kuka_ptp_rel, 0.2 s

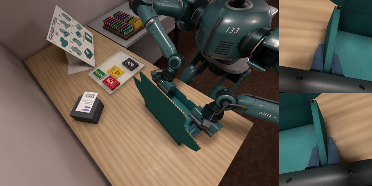R joints 116 10 -120 111 -111 65 -71, 473 -7 32, 58 -1 -81, -2 -100 0, 9. L joints 90 62 -94 126 56 -73 69, 477 233 30, 56 0 -83, -1 -100 -1, 9. Torso joints 246. Base. Camera 690 276 617, -24 -50 -83, -81 58 -12

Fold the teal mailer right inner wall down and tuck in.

R: PTP_REL {A1 -0.01, A2 -0.07, A3 -0.23, A4 0.07, A5 -0.17, A6 -0.17, A7 0.25}
R: GRIP(7.6)
L: PTP_REL {A1 -0.03, A2 -0.04, A3 -0.02, A4 0.02, A5 -0.07, A6 -0.02, A7 0.06}
L: GRIP(7.5)
